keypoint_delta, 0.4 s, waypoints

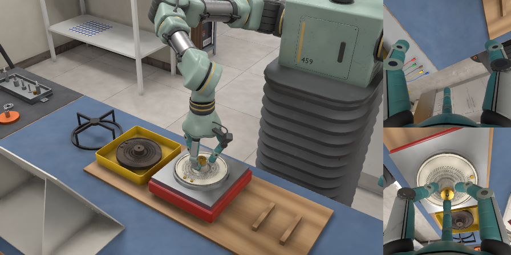R 23 669 847, 0 100 0, -99 0 -15, 37, tips 0 -27 147, 23 13 147, -23 13 147. L 436 541 568, 0 100 0, -82 0 57, 142, tips 0 82 147, 71 -41 147, -71 -41 147. Base. Camera 779, 0 56 83, 100 0 0

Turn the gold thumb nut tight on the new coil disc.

R500499499458501535543501468t500506500i495497500m505497500 B500500500
